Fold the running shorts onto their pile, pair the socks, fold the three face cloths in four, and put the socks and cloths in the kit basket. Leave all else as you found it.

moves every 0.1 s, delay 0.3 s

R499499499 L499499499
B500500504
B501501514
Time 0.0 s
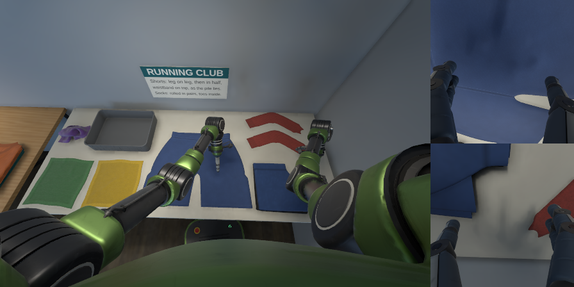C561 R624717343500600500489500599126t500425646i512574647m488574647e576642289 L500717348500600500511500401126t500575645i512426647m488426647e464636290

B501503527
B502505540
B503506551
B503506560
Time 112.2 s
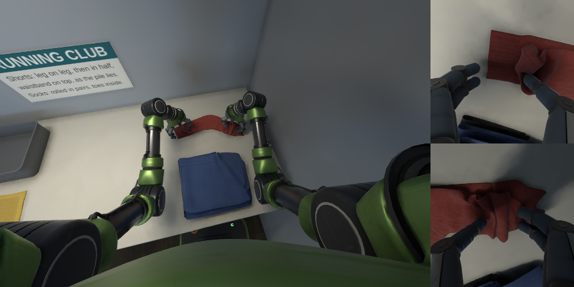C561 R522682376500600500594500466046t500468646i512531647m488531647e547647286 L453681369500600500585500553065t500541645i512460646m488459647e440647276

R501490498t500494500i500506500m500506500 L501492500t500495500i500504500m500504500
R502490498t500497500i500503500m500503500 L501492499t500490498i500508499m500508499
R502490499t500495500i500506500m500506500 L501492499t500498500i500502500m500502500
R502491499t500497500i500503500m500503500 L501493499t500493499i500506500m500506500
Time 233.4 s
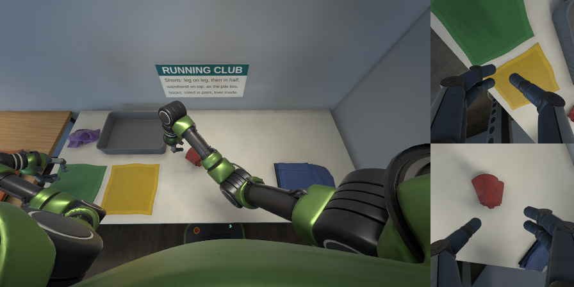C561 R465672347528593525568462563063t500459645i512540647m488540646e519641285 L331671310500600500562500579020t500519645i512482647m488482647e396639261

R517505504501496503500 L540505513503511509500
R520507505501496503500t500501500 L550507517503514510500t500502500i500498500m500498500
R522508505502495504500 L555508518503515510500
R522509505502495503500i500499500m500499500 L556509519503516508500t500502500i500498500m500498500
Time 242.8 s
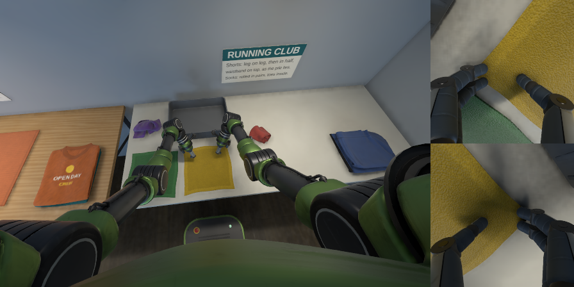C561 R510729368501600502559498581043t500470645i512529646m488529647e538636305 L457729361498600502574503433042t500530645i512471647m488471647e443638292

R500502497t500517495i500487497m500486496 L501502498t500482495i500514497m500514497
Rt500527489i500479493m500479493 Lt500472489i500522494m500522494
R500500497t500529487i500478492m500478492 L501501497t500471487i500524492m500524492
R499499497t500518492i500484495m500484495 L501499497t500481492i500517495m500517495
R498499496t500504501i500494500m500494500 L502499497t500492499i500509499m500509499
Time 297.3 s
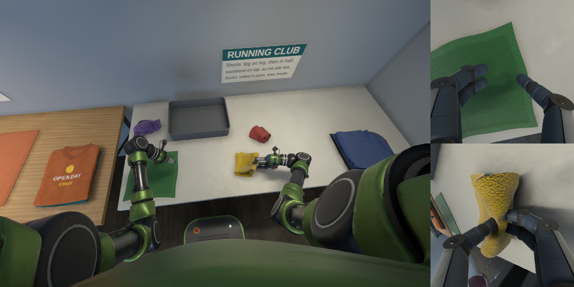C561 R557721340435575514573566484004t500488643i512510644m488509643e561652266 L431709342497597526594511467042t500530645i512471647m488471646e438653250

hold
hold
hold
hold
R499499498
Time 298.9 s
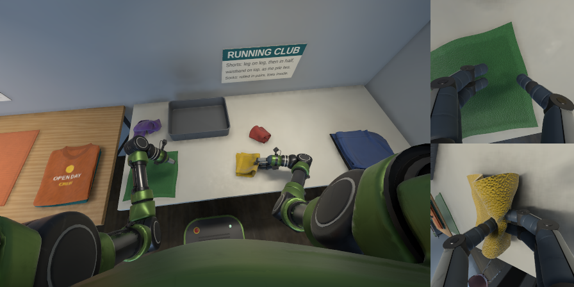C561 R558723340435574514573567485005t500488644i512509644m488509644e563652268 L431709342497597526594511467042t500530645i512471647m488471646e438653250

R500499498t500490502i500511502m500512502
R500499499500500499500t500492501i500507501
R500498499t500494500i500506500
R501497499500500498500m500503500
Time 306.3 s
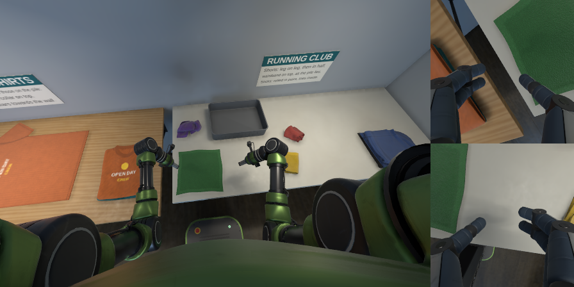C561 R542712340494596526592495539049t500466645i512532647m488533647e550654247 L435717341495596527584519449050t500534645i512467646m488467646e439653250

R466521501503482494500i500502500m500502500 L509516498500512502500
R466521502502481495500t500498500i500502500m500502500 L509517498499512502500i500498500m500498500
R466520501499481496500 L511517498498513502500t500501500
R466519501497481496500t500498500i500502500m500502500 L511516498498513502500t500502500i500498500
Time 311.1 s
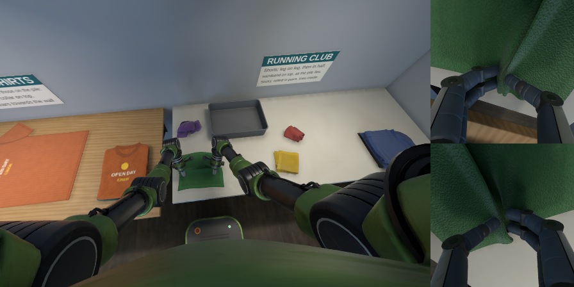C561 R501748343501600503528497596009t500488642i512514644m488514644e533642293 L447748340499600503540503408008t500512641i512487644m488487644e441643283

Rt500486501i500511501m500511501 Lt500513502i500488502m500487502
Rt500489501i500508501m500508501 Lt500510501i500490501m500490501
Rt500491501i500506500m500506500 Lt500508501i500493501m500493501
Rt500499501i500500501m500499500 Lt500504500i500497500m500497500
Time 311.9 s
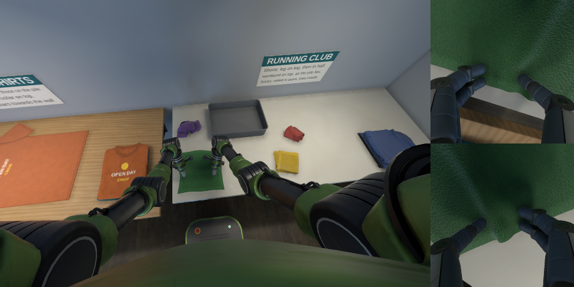C561 R500748343501600503528497596046t500468645i512532647m488531646e533642294 L447748341499600503540503408047t500532645i512468646m488468646e441643283

Rt500509498i500490498m500490498 Lt500488496i500512497m500512497
Rt500499504i500498502m500498502 Lt500498502i500505501m500504501
Rt500495505i500501502m500501502 Lt500502504i500500502m500500502
Rt500495504i500501502m500501502 Lt500503503
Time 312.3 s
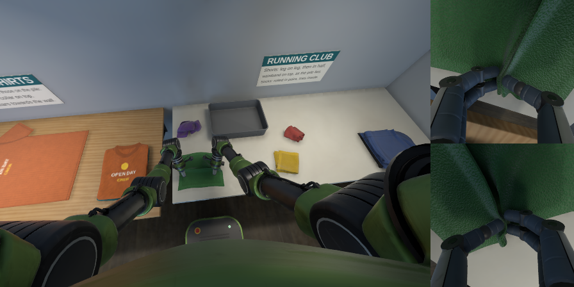C561 R501748343501600503528497596001t500493636i512511641m488511641e533642293 L447748340499600503540503408003t500508638i512488642m488488642e441643283

Rt500493504i500504502m500504502 Lt500506503i500497501m500497501
Rt500489504i500509503m500509503 Lt500511503i500492502m500492502
Rt500486503i500513502m500512502 Lt500514503i500488502m500488502
Rt500487502i500512502m500512502 Lt500514503i500488502m500488502
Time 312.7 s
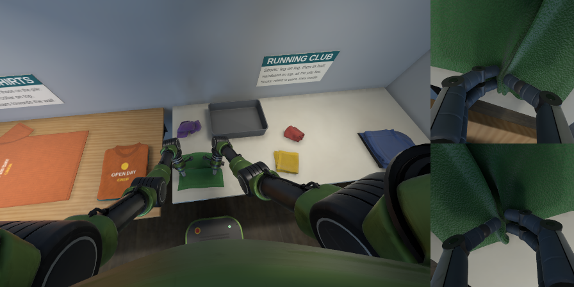C561 R501748343501600503528497596006t500489642i512512644m488512644e533642293 L447748340499600503540503408006t500511642i512487644m488487644e441643283

Rt500488502i500510502m500510502 Lt500512503i500490502m500490502
Rt500491502i500508501m500508501 Lt500510503i500492502m500492502
Rt500492502i500506501m500506501 Lt500509502m500494501
Rt500496501i500502500m500502500 Lt500504501i500498500m500498500
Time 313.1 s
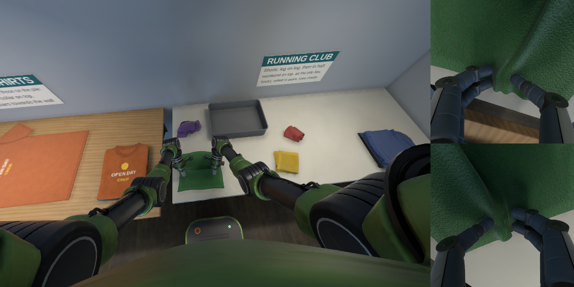C561 R500748343501600503528497596026t500479644i512521646m488521646e533642293 L447748340499600503540503408025t500521644i512479646m488479645e441643283

Rt500508498i500492498m500492498 Lt500494499i500506499m500506499
Rt500519493i500482495m500483495 Lt500484495i500514497m500514497
Rt500529487i500475492m500475492 Lt500475490i500521494m500521494
Rt500523490 Lt500479491i500518494m500518494
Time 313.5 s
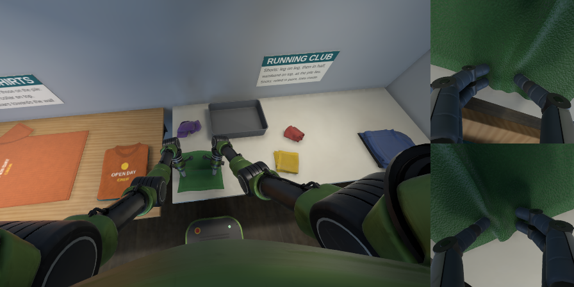C561 R500748343501600503528497596037t500473645i512528647m488527647e533642294 L447748341499600503540503408036t500526645i512473647m488472647e441643283

Rt500510497i500490498m500490498 Lt500490497i500509497m500510497
Rt500503501i500496500m500496501 Lt500499501i500502500m500503500
Rt500499502i500499501m500500501 L501500498t500502502i500500501m500500501
Rt500499502m500500501 Lt500502502i500500501m500500501
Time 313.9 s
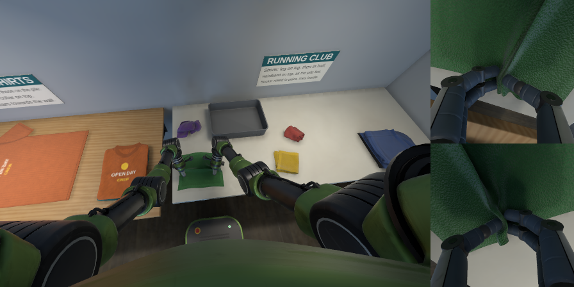C561 R501748343501600503528497596003t500491639i512512642m488511642e533642293 L447748340499600503540503408004t500509639i512488643m488488643e441643283

Rt500497502i500502501m500502501 Lt500504502i500498501m500498501
Rt500492503i500506502m500506502 Lt500508504i500495502m500495502
Rt500489503i500508502m500509502 Lt500511503i500493502m500493502
Rt500490503i500508502m500510502 Lt500511503i500492502m500492502
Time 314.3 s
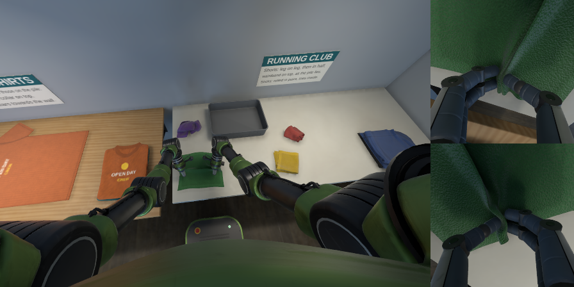C561 R501748343501600503528497596005t500490641i512512644m488511644e533642293 L448748340499600503540503408006t500510641i512487644m488487644e441643283

Rt500491503i500507502m500509502 Lt500510503i500493502m500493502
Rt500496501i500503501m500503501 Lt500505502i500497501m500496501
Rt500503500i500497500m500496500 Lt500498500i500503500m500503500
Rt500510497i500491498m500490498 Lt500490497i500509498m500509498
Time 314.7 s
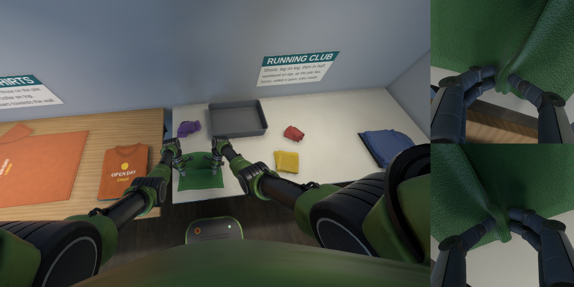C561 R500748343501600503528497596020t500481644i512518646m488518646e533642293 L448748340499600503540503408019t500518644i512482645m488482645e441643283

Rt500516494i500486496m500486496 Lt500484494i500513496m500513496
Rt500518493i500485495m500485495 Lt500483493i500514495m500514495
R500501499t500512495 Lt500487494i500511496m500511496
Rt500506499i500494499m500495499 Lt500492497i500508498m500508498
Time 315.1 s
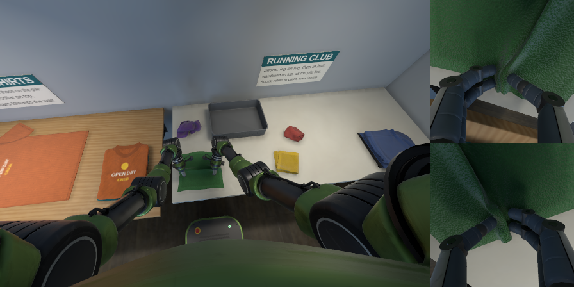C561 R500748343501600503528497596012t500486643i512515645m488514645e533642293 L448748340499600503540503408011t500513643i512485645m488485645e441643283

Rt500502500i500497500m500497500 Lt500495499i500505499m500505499
Rt500503500 Lt500494498i500506499m500506499
Rt500504499i500496499m500496499 Lt500489496i500510497m500509497
Rt500506498i500494498m500494498 Lt500486493i500513495m500512495
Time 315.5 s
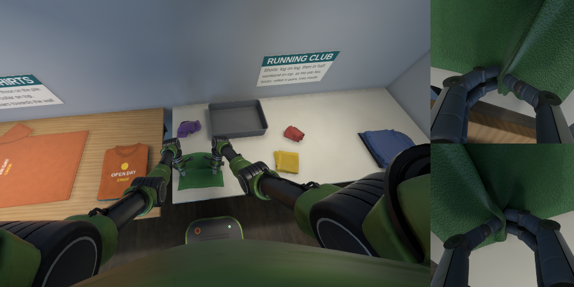C561 R501748343501600503528497596003t500490642i512511644m488510644e533642293 L448748340499600503540503408004t500510642i512488644m488489644e441643283

Rt500513494i500489496m500489496 Lt500479488i500518492m500518492
Rt500517491i500486494m500486494 Lt500478487i500519491m500519491
Rt500523486i500480490m500480490 Lt500477486i500520490m500519491
Rt500524485i500479490m500479490 Lm500519491
Lt500477486
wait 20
R500494499502500500500 L499494499502500500500
R500486500504500501500 L499486500504500500500
R499476502508500501500 L499476502508500500500
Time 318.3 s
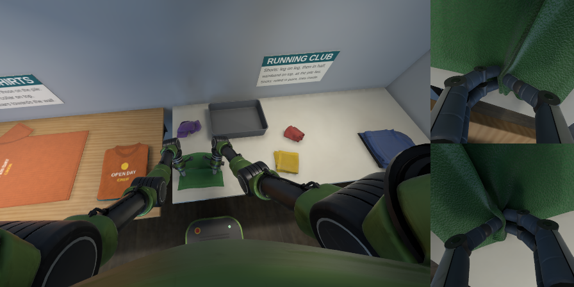C561 R500748343501600503528497596001t500491642i512509644m488509644e533642293 L448748340499600503540503408002t500509642i512489644m488490644e441643283

R499468504510500501500 L499468504510500500500
R500465506512500501500 L499465506512500500500
R500464509512500502500 L499464510512500500500
R500467514512500502500 L500467514513500501500
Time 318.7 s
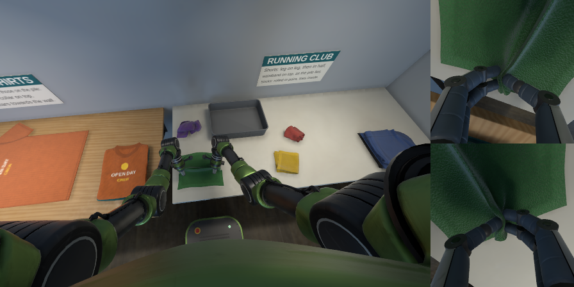C561 R500743343500600509528491595001t500491642i512509644m488509645e536646286 L447743341499600509540509409001t500509642i512489644m488490644e441647275

R500469518512500501500 L501469519513500501500
R501471522512500500500 L501471521512500501500
R502473523512500500500 L501473523511500501500
R501475525511500501500 L501475525510500501500
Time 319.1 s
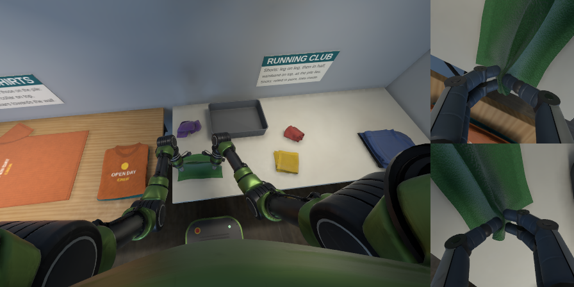C561 R500730349498597524529478593001t500491642i512509644m488509645e540650276 L447731346499597524539523411001t500508641i512489644m488490644e441651265

R501477527509500501500 L501476527509500500500
R501478529507500501500 L501478529508500500500t500478487
R501481530506500500500 L501481530506500500500
R501485529505500500500m500479489 L501485529505500501500
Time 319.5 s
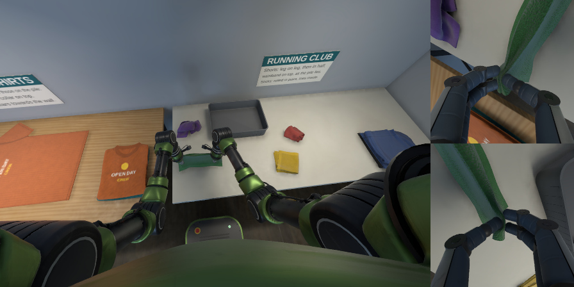C561 R500721357498593537529465589001t500491642i512509645m488510645e541651274 L447721355498593537539535415001t500508641i512489645m488490644e442651263

R500488526504500500500 L500488526504500500500i500521490
R500491521503500500500 L500491521503500500500
R500492516 L500493515
L501495509
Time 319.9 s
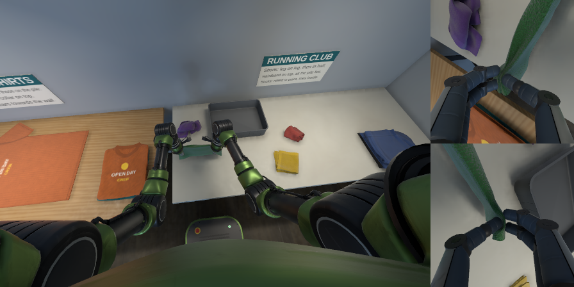C561 R501715368498590543529459587001t500491642i512509645m488510645e540649279 L448715365498590544539541417001t500508641i512489645m488490644e442649268

R501497503501500500500
hold
hold
hold
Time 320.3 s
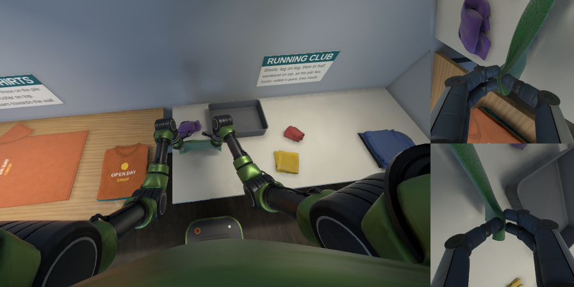C561 R501712374498589545529457586001t500492642i512509645m488510645e539647283 L448713370498589545539542418001t500508641i512489645m488490644e442648273

hold
hold
hold
R501500499
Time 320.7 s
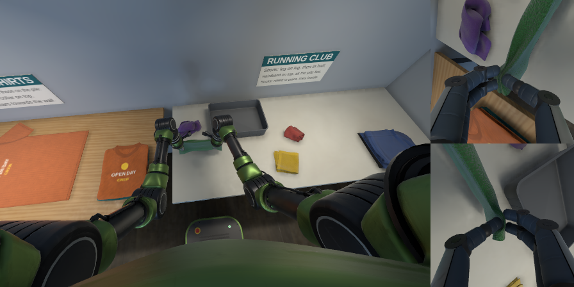C561 R501712374498589546529457586001t500492642i512509645m488510645e539647283 L448712371498589545539542418001t500508641i512489645m488490644e442647274

hold
hold
hold
hold
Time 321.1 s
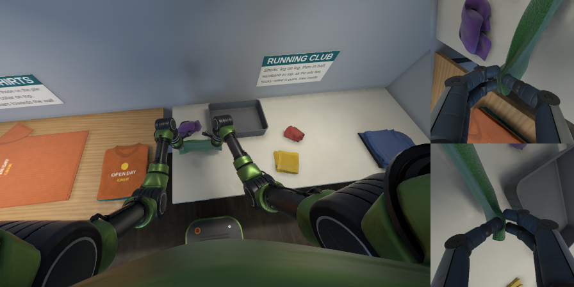C561 R501713374498589546529457586001t500492642i512509645m488510645e539647283 L448713371498589545539542418001t500508641i512489645m488490644e442647274

hold
hold
hold
hold
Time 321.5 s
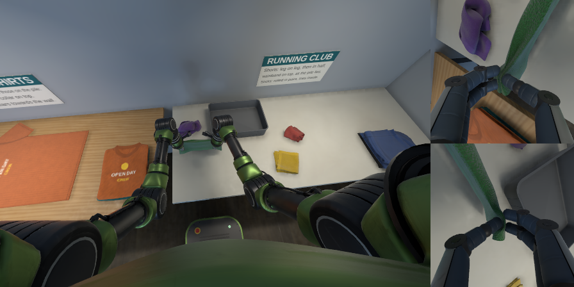C561 R501713374498589546529457586001t500492642i512509645m488510645e539647283 L448713371498589545539542418001t500508641i512489645m488490644e442647274

hold
hold
hold
hold
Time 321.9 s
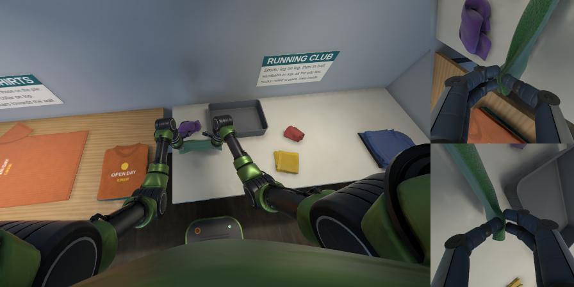C561 R501713374498589545529457586001t500492642i512509645m488510645e539647283 L448713371498589545539542418001t500508641i512489645m488490644e442647274

hold
hold
hold
hold
